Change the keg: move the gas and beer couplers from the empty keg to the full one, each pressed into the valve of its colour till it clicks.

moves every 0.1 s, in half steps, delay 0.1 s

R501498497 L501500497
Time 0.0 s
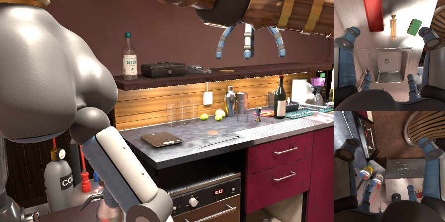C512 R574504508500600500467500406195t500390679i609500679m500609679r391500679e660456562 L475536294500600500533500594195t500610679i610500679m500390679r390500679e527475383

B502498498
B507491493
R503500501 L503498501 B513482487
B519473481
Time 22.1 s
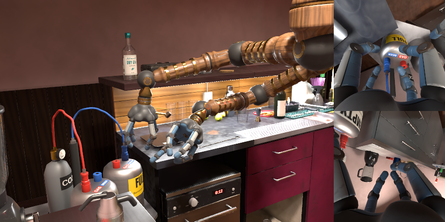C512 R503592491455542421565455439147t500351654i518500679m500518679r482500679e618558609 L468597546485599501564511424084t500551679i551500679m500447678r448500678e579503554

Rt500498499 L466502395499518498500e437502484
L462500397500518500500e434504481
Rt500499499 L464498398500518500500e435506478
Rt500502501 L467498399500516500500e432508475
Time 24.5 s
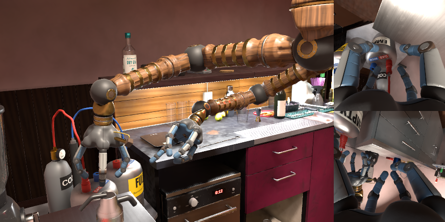C512 R502592491455542421565455439148t500350654i518500679m500518679r482500679e617558610 L441598471488599507523510403085t500552679i552500679m500447679r448500678e530506529

Rt500501501
Rt500500499
Rt500500499 L503496501
Rt500500499 L503496503
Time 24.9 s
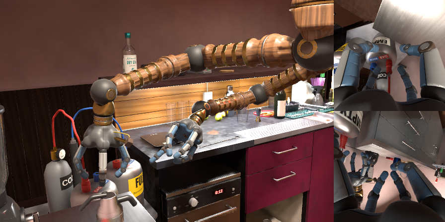C512 R502592491455542422565455439147t500351654i518500679m500518679r482500679e617558610 L441598471488599507523510403085t500552679i552500679m500447679r448500678e530506529

Rt500497498
Rt500495496
hold
Rt500501500
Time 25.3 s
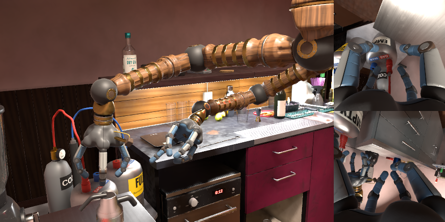C512 R502592491455542421565455439148t500350653i518500679m500518679r482500679e617558610 L441598471488599507523510403085t500552679i552500679m500447679r448500678e530506529

Rt500501500 L495502504t500495500i495500500m500505500r504500500
Rt500499500 L483510512500498500500
L469518521m500505500r504500500
Rt500499499 L457522530500498500500t500495500i496500500m500505500r504500500e481514481
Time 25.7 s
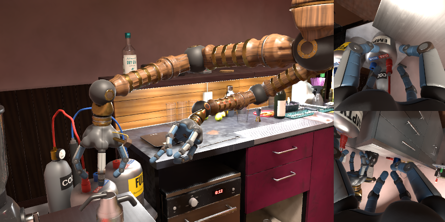C512 R502592491455542422565456438148t500350653i518500679m500518679r482500679e617558610 L438599473488599507524510403077t500548679i548500679m500451679r451500678e529508528

R494498496t500502501 L457520530i496500500m500505500r504500500
R483500487 L466514523t500495500i496500500m500505500r504500500
R464502475t500499500 L472506518t500496500i496500500m500505500r504500500
R445502464 L474502517t500496500i496500500m500505500r504500500
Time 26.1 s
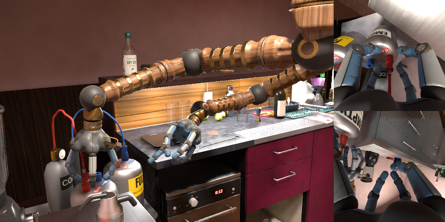C512 R499593489455542421565455439146t500352655i518500679m500518679r483500679e613558606 L429604479489599507524509403066t500543679i544500679m500457679r455500678e526511524

R431504454500500500500e439494434 L476500517t500496500i496500500m500505500r504500500
R423506450t500501501e433490424 L478500516t500496500i496500500m500505500r504500500
R421506449t500501500e434492415 L485498512t500496500i496500500m500505500r504500500
R420506447500500500500e436492408 L495498504t500496500i496500500m500505500r504500500
